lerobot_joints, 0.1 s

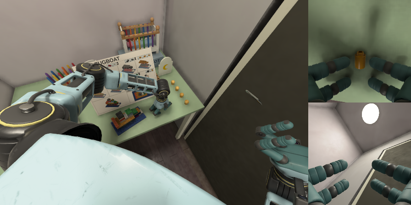R joints -29 10 7 137 -21 64 98, 298 -165 469, 16 50 85, -1 -86 51, 34, tips 19 -25 109, 19 25 109, -19 25 110, -19 -25 110. L joints 60 38 -94 87 -114 67 31, 453 174 -4, 0 0 -100, 92 -40 0, 26, tips 19 21 109, 19 -21 110, -19 -21 109, -19 21 109. Torso joints 732. Base. Head 29 57. Camera 112 33 659, 47 26 -84, 48 -88 0
{"right_j1.pos": -28.6, "right_j2.pos": 9.6, "right_j3.pos": 6.5, "right_j4.pos": 137.1, "right_j5.pos": -21.5, "right_j6.pos": 63.6, "right_j7.pos": 97.6, "right_grip.pos": 30, "right_thumb_x.pos": 18.6, "right_thumb_y.pos": -24.7, "right_thumb_z.pos": 109.3, "right_index_x.pos": 18.6, "right_index_y.pos": 25.1, "right_index_z.pos": 109.3, "right_middle_x.pos": -18.6, "right_middle_y.pos": 25.0, "right_middle_z.pos": 109.8, "right_ring_x.pos": -18.6, "right_ring_y.pos": -25.0, "right_ring_z.pos": 109.7, "left_j1.pos": 60.2, "left_j2.pos": 38.3, "left_j3.pos": -93.9, "left_j4.pos": 87.2, "left_j5.pos": -113.8, "left_j6.pos": 67.4, "left_j7.pos": 30.9, "left_grip.pos": 23, "left_thumb_x.pos": 18.5, "left_thumb_y.pos": 21.0, "left_thumb_z.pos": 109.2, "left_index_x.pos": 18.6, "left_index_y.pos": -21.2, "left_index_z.pos": 109.6, "left_middle_x.pos": -18.6, "left_middle_y.pos": -21.3, "left_middle_z.pos": 109.3, "left_ring_x.pos": -18.6, "left_ring_y.pos": 21.3, "left_ring_z.pos": 109.1, "t1.pos": 731.9, "forward.pos": 0.0, "left.pos": 0.0, "turn_left.pos": 0.0, "pan.pos": 28.6, "tilt.pos": 57.3}

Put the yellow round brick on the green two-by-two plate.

{"right_j1.pos": -28.6, "right_j2.pos": 9.6, "right_j3.pos": 6.5, "right_j4.pos": 137.1, "right_j5.pos": -21.5, "right_j6.pos": 63.6, "right_j7.pos": 97.6, "right_grip.pos": 30, "right_thumb_x.pos": 18.6, "right_thumb_y.pos": -24.7, "right_thumb_z.pos": 110.1, "right_index_x.pos": 18.6, "right_index_y.pos": 25.3, "right_index_z.pos": 110.1, "right_middle_x.pos": -18.6, "right_middle_y.pos": 24.6, "right_middle_z.pos": 109.9, "right_ring_x.pos": -18.6, "right_ring_y.pos": -25.2, "right_ring_z.pos": 109.8, "left_j1.pos": 61.6, "left_j2.pos": 40.3, "left_j3.pos": -93.1, "left_j4.pos": 89.2, "left_j5.pos": -112.6, "left_j6.pos": 69.0, "left_j7.pos": 30.1, "left_grip.pos": 23, "left_thumb_x.pos": 18.5, "left_thumb_y.pos": 21.1, "left_thumb_z.pos": 109.1, "left_index_x.pos": 18.6, "left_index_y.pos": -21.4, "left_index_z.pos": 109.5, "left_middle_x.pos": -18.6, "left_middle_y.pos": -21.6, "left_middle_z.pos": 109.5, "left_ring_x.pos": -18.6, "left_ring_y.pos": 21.5, "left_ring_z.pos": 109.4, "t1.pos": 731.9, "forward.pos": 0.0, "left.pos": 0.0, "turn_left.pos": 0.0, "pan.pos": 28.6, "tilt.pos": 57.3}
